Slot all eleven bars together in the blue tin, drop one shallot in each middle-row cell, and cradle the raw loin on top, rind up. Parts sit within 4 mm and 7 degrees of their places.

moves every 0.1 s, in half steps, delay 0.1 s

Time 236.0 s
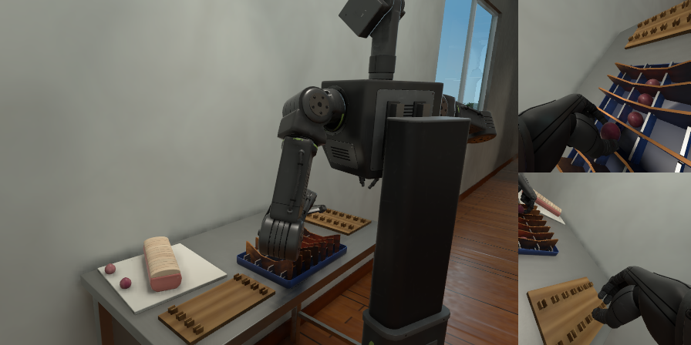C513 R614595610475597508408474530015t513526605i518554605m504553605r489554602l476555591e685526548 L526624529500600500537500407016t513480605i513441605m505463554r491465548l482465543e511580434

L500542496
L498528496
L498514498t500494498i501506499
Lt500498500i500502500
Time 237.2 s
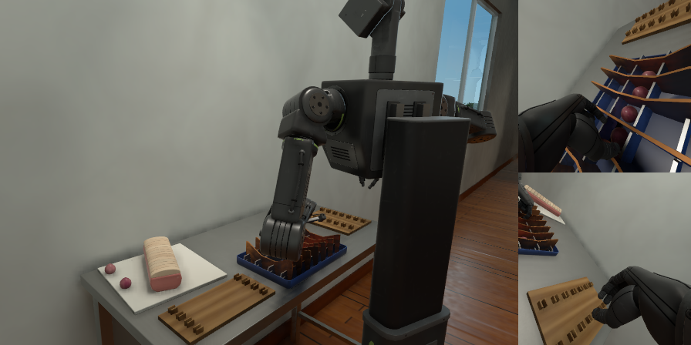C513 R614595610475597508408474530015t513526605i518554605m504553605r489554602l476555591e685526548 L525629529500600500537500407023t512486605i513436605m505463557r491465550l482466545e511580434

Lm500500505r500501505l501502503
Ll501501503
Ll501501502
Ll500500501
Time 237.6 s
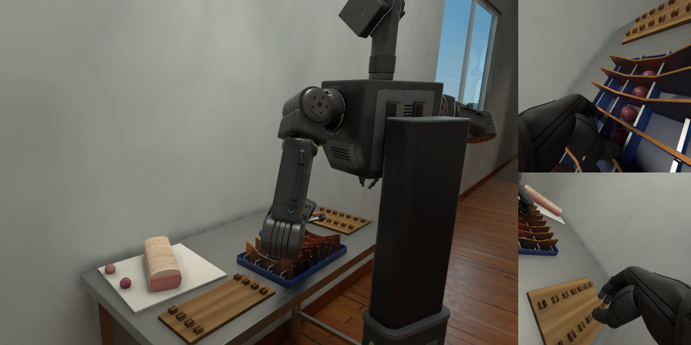C513 R614595610475597508408474530015t513526605i518554605m504553605r489554602l476555591e685526548 L525629529500600500537500407023t512486605i513436605m505463562r491467555l482467549e511580434

Ll500500501
Lr500500501
L500496496t500502499i500498500l500500501
L496478496t500504499i500495500
L488454495500498500500t500504500
L463432491500496500500
L437422485500492500500e451482488
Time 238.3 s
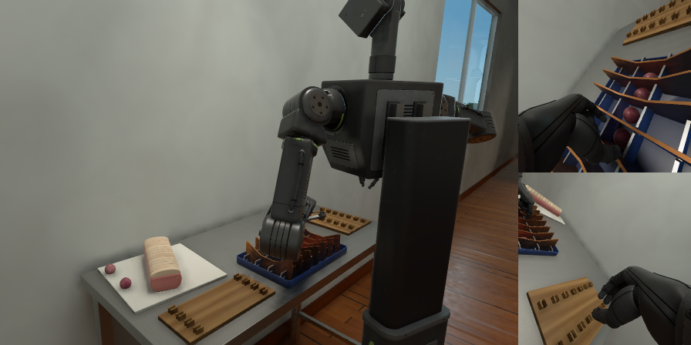C513 R614595610475597508408474530015t513526605i518554605m504553605r489554602l476555591e685526548 L524625528500600500537500407029t512489604i512432605m505463562r491467556l482467550e510579434

L408432478500490500500
L389450473500488500500
L377470471500484500500
L371484469500482500500
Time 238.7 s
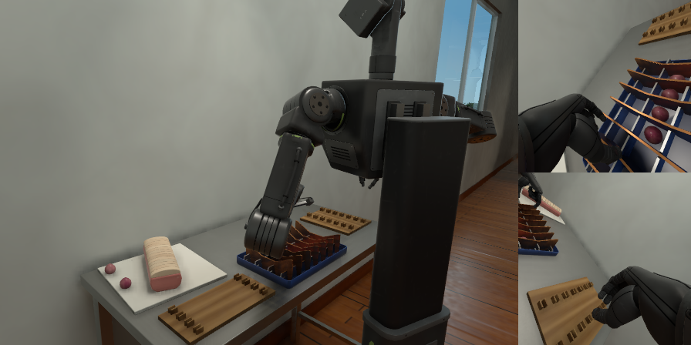C513 R614595610475597508408474530015t513526605i518554605m504553605r489554602l476555591e685526548 L509614525500600500543500410030t512490605i512431605m505463562r491467556l482467550e498573429

L369492469500478500500
L369496469500476500500
L369498469500472500500
L369500469500470502500e462464483
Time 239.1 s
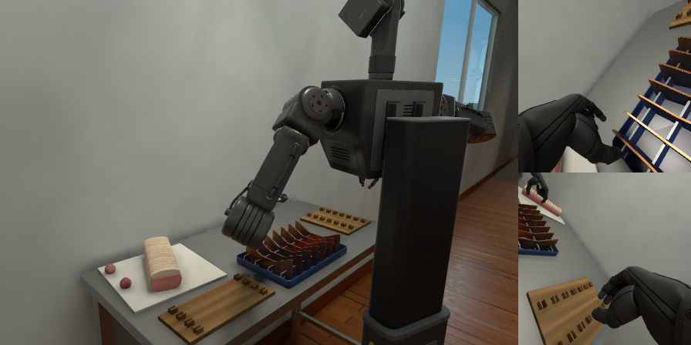C513 R614595610475597508408474530015t513526605i518554605m504553605r489554602l476555591e685526548 L487613520501600500554500416030t512490605i512431605m505463562r491467556l482467550e489565424

L369500469500466502500e469470489
L371500469498464502500
L371500469498460502500
L371500469498460502500
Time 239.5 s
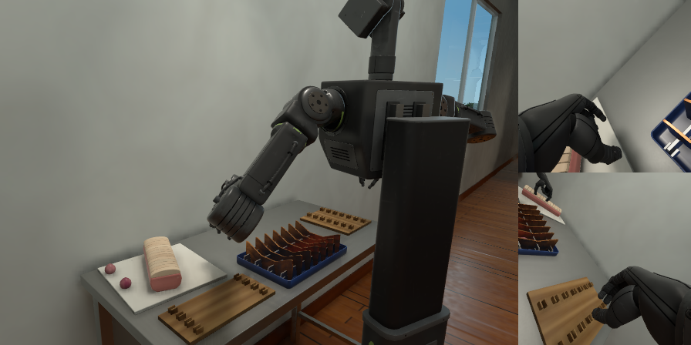C513 R614595610475597508408474530015t513526605i518554605m504553605r489554602l476555591e685526548 L464613515501600500569499428030t512490605i512431605m505463562r491467556l482467550e484561423

L369498469500460502500
L369500469500462502500
L369500469500464500500
L371500469500466500500e470492527
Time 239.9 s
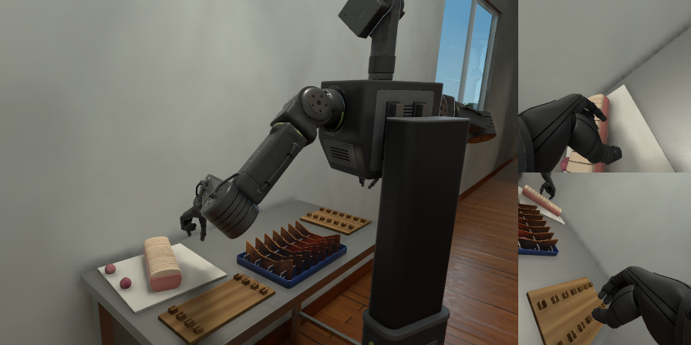C513 R614595610475597508408474530015t513526605i518554605m504553605r489554602l476555591e685526548 L442613510501600500584499446030t512490605i512431605m505463562r491467556l482467550e481560425

L371500469498468502500e467490531
L371500469498472502500
L371500469498476502500
L371500469500478502500
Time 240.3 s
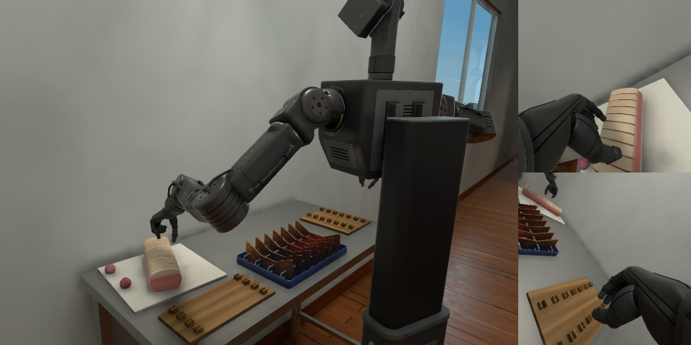C513 R614595610475597508408474530015t513526605i518554605m504553605r489554602l476555591e685526548 L419613506501600500592499462030t512490605i512431605m505463562r491467556l482467550e475558431

L371502471500480502500
L371508471500484502500
L377516471498488502500
L387526474498490502500
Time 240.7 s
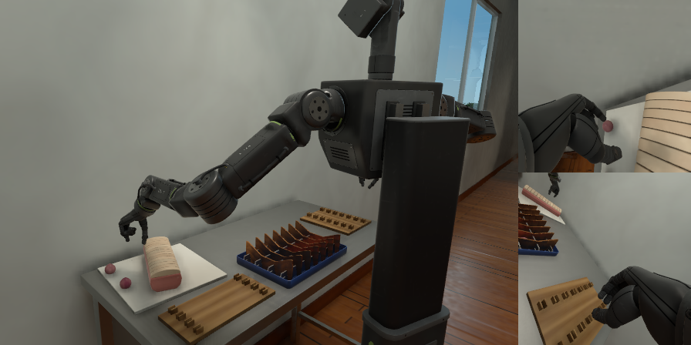C513 R614595610475597508408474530015t513526605i518554605m504553605r489554602l476555591e685526548 L397613501501600500596499472030t512490605i512431605m505463562r491467556l482467550e468556440

L414534479
L445538487498496502500
L475530492
hold
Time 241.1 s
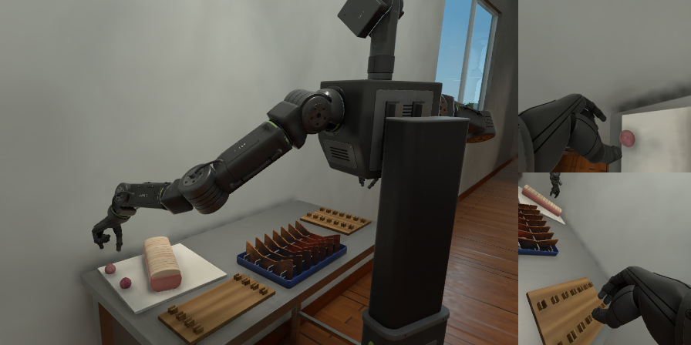C513 R614595610475597508408474530015t513526605i518554605m504553605r489554602l476555591e685526548 L382619497501600500597499476030t512490605i512431605m505463562r491467556l482467550e465556451

hold
L502502500500500500500
hold
hold
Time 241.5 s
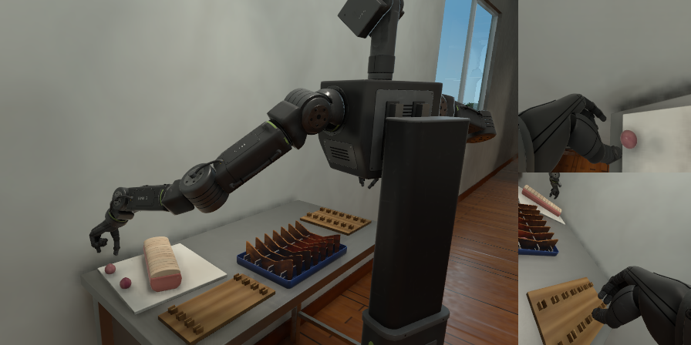C513 R614595610475597508408474530015t513526605i518554605m504553605r489554602l476555591e685526548 L382620497501600500597499476030t512490605i512431605m505463562r491467556l482467550e465556452

hold
hold
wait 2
L504498498
hold
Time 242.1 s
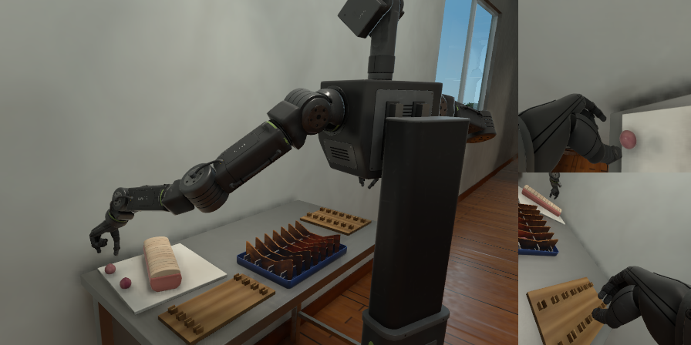C513 R614595610475597508408474530015t513526605i518554605m504553605r489554602l476555591e685526548 L382620497501600500597499476030t512490605i512431605m505463562r491467556l482467550e465556452

hold
hold
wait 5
L502510502500500502500
L502522504
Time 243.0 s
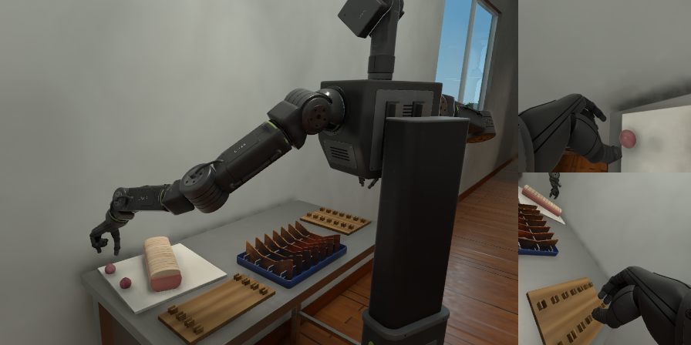C513 R614595610475597508408474530015t513526605i518554605m504553605r489554602l476555591e685526548 L382621497501600500597499476030t512490605i512431605m505463562r491467556l482467550e465556452

L503534506
L502540504
L502544500
L502544500
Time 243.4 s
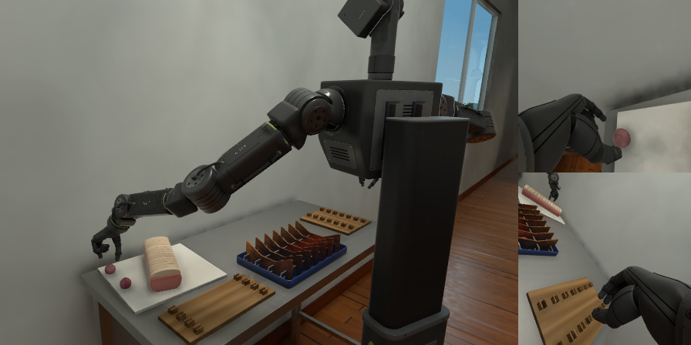C513 R614595610475597508408474530015t513526605i518554605m504553605r489554602l476555591e685526548 L382627498500600500597500476030t512490605i512431605m505463562r491467556l482467550e466558457

L500542498
L502538498
L502524498
hold
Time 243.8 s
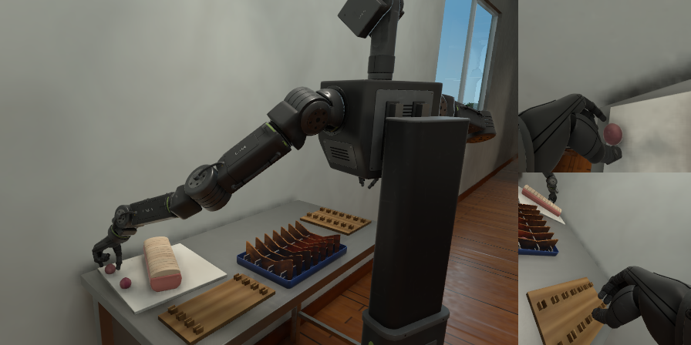C513 R614595610475597508408474530015t513526605i518554605m504553605r489554602l476555591e685526548 L382634498500600500597500476030t512490605i512431605m505463562r491467556l482467550e466559463

hold
Lt500496500i500503500
Lt500494500i500505500
Li500505500
Lt500495500i500505500
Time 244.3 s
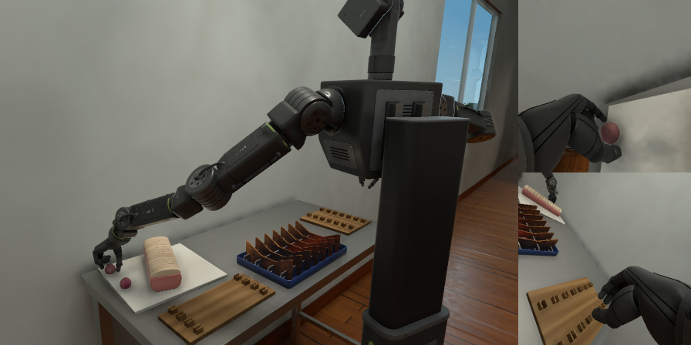C513 R614595610475597508408474530015t513526605i518554605m504553605r489554602l476555591e685526548 L382634498500600500597500476025t512486605i512435605m505463562r491467556l482467550e466559463

Lt500495500i500505500
Lt500495500i500505500
Lt500495500i500505500
Lt500499500i500501500
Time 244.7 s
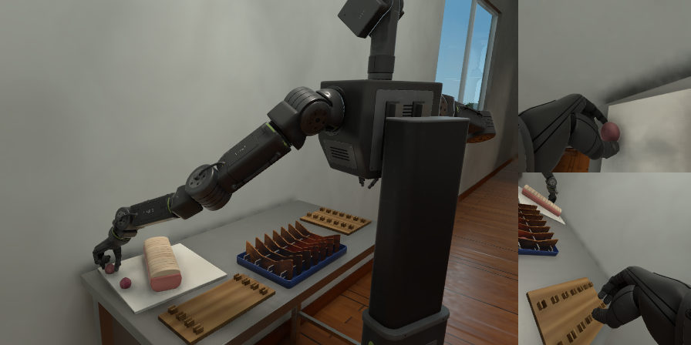C513 R614595610475597508408474530015t513526605i518554605m504553605r489554602l476555591e685526548 L382634498500600500597500476018t512482605i513439605m505463562r491467556l482467550e466559463

Lt501495499i501505499r500499499
Lt501492498i501508498m500500497r500500497l501500498
hold
L500484500t501491498i501508498
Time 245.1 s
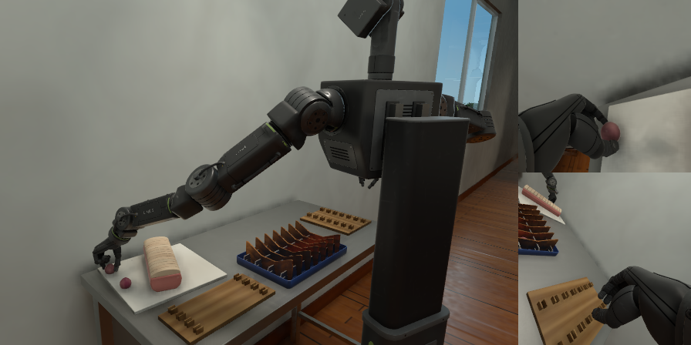C513 R614595610475597508408474530015t513526605i518554605m504553605r489554602l476555591e685526548 L382634498500600500597500476016t513480605i513440605m505463561r492466554l482467549e466559463

L500466500m500500497r500500498l500500498
L502444498t500492498i501508499r500500498
L504432498502500500500m500500497r500500498l500500498
L502432498
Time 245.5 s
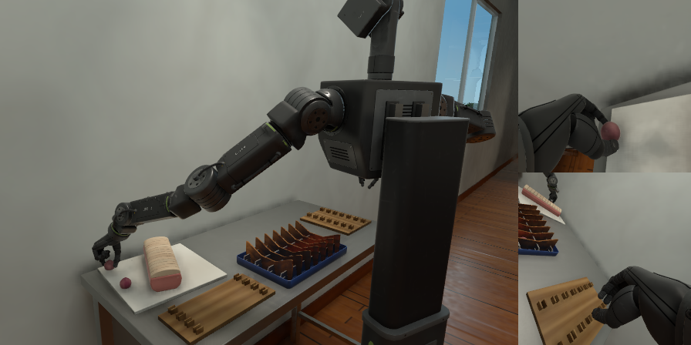C513 R614595610475597508408474530015t513526605i518554605m504553605r489554602l476555591e685526548 L382629498500600499597500476016t513480604i513440605m506463557r492467552l482467547e466558456

L502442498m500500498r500499498l501499498
L502464498500500500500
hold
hold
